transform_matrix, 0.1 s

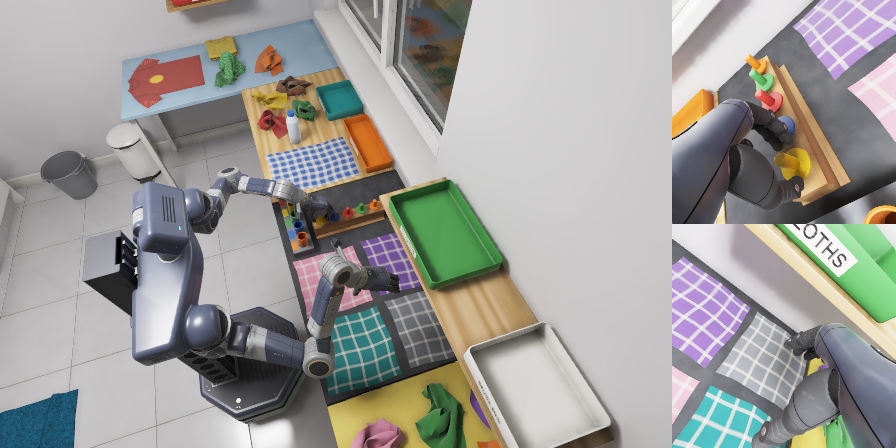R 558 -193 273, 0 0 -100, 100 0 0, 96, tips 15 -12 123, 21 106 124, 4 106 125, -13 107 122, -28 104 102. L 493 237 91, 0 1 -100, -100 0 0, 37, tips 15 -21 124, 23 -73 125, 6 -73 125, -10 -40 66, -21 -39 60. Base. Camera 361 -652 1338, 12 56 -82, 95 -29 -6
right matrix: 0.000 1.000 -0.002 0.558 1.000 0.000 0.000 -0.193 0.000 -0.002 -1.000 0.273; gripper: 0.096; thumb: 0.015 -0.012 0.123; index: 0.021 0.106 0.124; middle: 0.004 0.106 0.125; ring: -0.013 0.107 0.122; little: -0.028 0.104 0.102
left matrix: -0.001 -1.000 0.002 0.493 -1.000 0.001 0.006 0.237 -0.006 -0.002 -1.000 0.091; gripper: 0.037; thumb: 0.015 -0.021 0.124; index: 0.023 -0.073 0.125; middle: 0.006 -0.073 0.125; ring: -0.010 -0.040 0.066; little: -0.021 -0.039 0.060
base: 0.000 0.000 0.000

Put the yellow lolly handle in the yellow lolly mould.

right matrix: 0.000 1.000 -0.001 0.558 1.000 0.000 0.000 -0.193 0.000 -0.001 -1.000 0.273
left matrix: -0.001 -1.000 0.003 0.492 -1.000 0.001 0.006 0.237 -0.006 -0.003 -1.000 0.091; gripper: 0.033; thumb: 0.015 -0.025 0.124; index: 0.023 -0.069 0.125; middle: 0.006 -0.069 0.125; little: -0.021 -0.039 0.059
